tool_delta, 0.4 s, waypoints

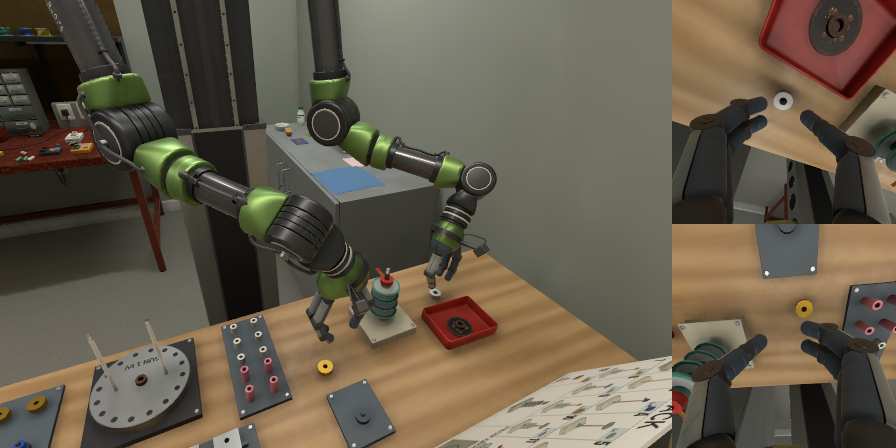R 21 466 423, 0 100 0, -90 0 -43, 37, tips 0 -28 145, 12 26 146, -12 26 146. L 257 501 608, 0 100 0, -71 0 -70, 36, tips 0 27 145, 12 -26 147, -12 -26 147. Base. Camera 561, 1 51 86, 100 -3 0

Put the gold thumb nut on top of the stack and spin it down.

R500500500t500501500i500500500m500500500 L500500542500500500501t500500500i500500500m500500500 B500500500
